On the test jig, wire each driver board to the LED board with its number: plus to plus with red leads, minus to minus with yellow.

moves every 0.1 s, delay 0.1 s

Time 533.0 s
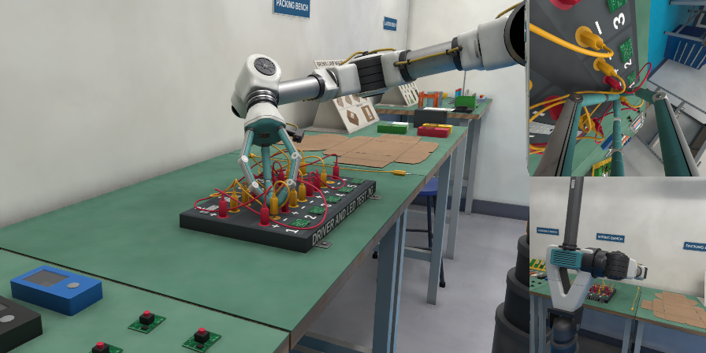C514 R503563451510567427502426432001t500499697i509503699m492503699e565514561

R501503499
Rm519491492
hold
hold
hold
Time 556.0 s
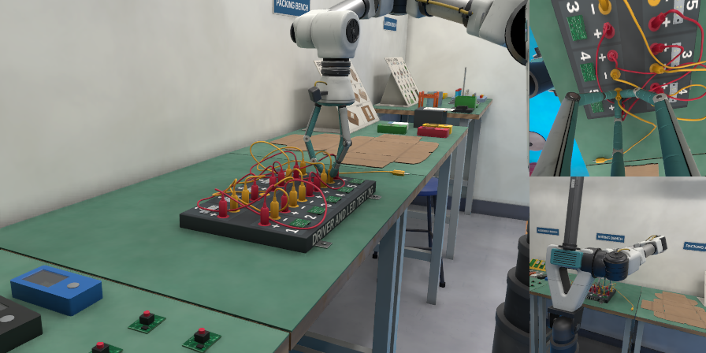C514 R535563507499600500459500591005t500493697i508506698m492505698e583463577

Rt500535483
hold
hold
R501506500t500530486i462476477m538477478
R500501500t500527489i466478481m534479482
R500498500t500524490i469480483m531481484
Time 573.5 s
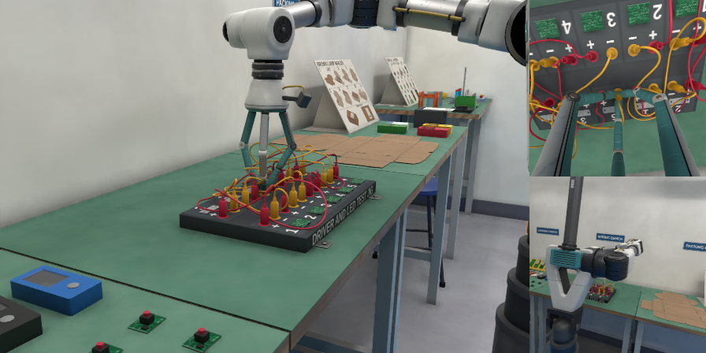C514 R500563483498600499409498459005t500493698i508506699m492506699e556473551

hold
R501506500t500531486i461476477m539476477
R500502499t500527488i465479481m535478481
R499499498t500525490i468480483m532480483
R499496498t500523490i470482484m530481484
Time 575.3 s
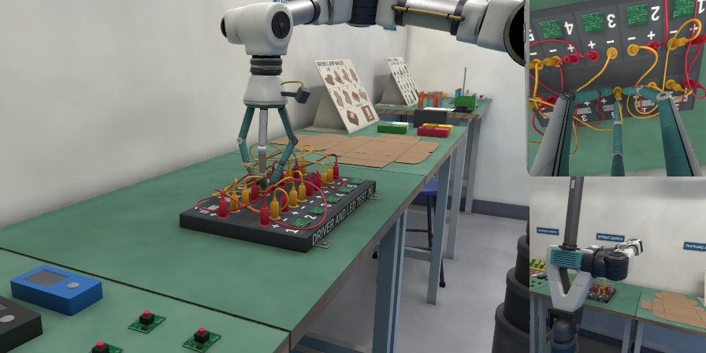C514 R499559483499600500409499459024t500481700i516509700m485509699e556470550

R503466497504500508500t500498500i502501500m494504500
R507465495507500513500t500492500i507504500m489507500
R511466493509500516500t500490500i509505500m492505500
R517470490510500518500m496502500
R523475486510500519500i503502500
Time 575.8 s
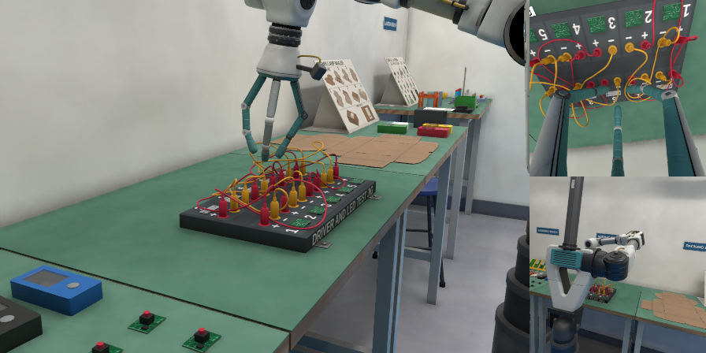C514 R501545482480597510410486458045t500472699i524514699m474515699e561455549

R529482484510500519500
R530487484509500518500e508464477
R526492486507500514500e505472477
R520495489505500509500e503480481
Re501491490
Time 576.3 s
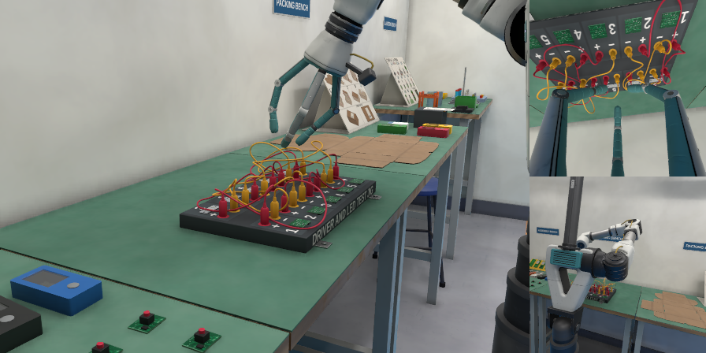C514 R511538477457587522416470455045t500471699i525514699m474515699e564440539

R505499497501500502500
hold
R501499499
hold
hold
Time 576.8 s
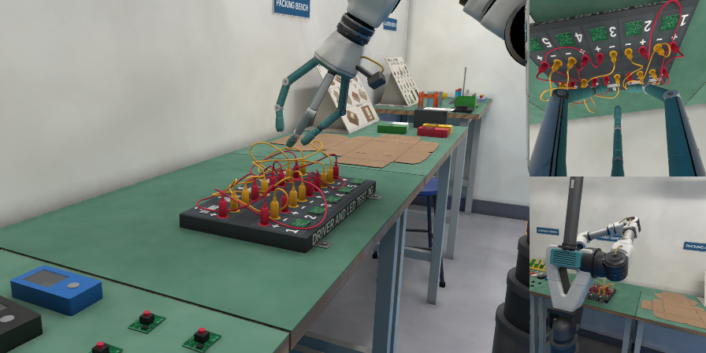C514 R512538476455586523416469455045t500471699i525514699m474515699e564439538

hold
hold
hold
hold
hold
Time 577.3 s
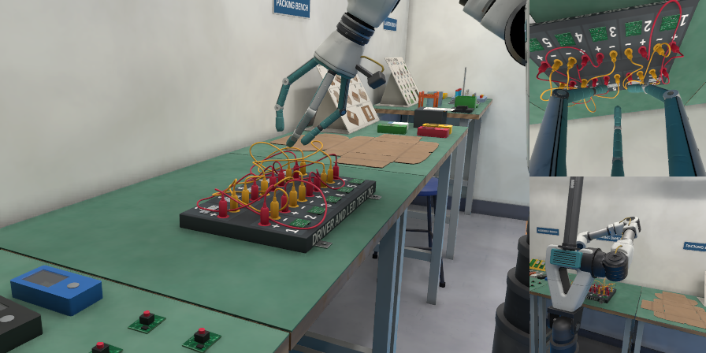C514 R512538476455586523416469455045t500471699i525514699m474515699e564439538

done
